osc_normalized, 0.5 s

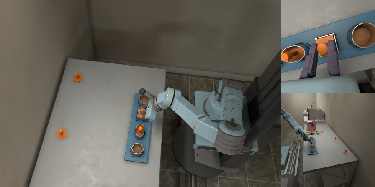R 465 91 95, 60 -10 -79, -13 -99 2, 18. Base. Camera 498 733 1276, -1 -52 -85, -99 -8 6

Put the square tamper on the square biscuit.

[0.001, -0.001, -0.070, 0.000, 0.000, 0.000, 0.75, 0.000, 0.000, 0.000]
